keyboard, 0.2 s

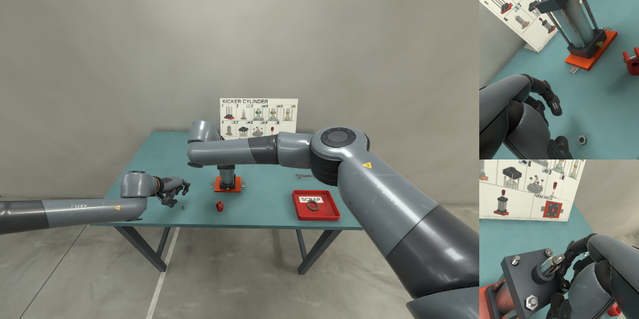R -36 478 502, 0 100 0, 81 0 59, 12, tips 17 27 108, 26 67 109, 6 43 74, -13 40 66. L -242 574 406, 0 100 0, -36 0 -93, 16, tips 17 -24 108, 26 -69 109, 6 -44 75, -13 -40 67. Base. Head 0 42. Camera 640, 0 67 74, 100 0 0

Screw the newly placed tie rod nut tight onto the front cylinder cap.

R> d5 r2 s12
